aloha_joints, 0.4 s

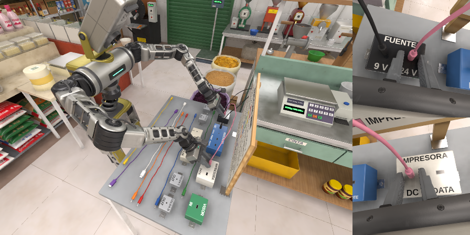R joints 92 23 -121 83 42 -44 88, 623 -105 72, 69 7 -72, 10 -99 0, 27. L joints 81 48 -107 86 40 -39 69, 618 282 60, 69 1 -72, 1 -100 -1, 27. Torso joints 464. Base. Camera 637 -545 747, -28 67 -69, 92 39 1
[1.419, 0.841, -1.875, 1.501, 0.697, -0.682, 1.213, 0.24, 1.597, 0.400, -2.116, 1.454, 0.731, -0.759, 1.529, 0.24, 0.464, 0.000, 0.000, 0.000]

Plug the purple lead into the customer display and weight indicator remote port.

[1.483, 0.912, -1.901, 1.642, 0.684, -0.744, 1.238, 0.24, 1.658, 0.466, -2.114, 1.599, 0.727, -0.815, 1.547, 0.24, 0.468, 0.000, 0.000, 0.000]
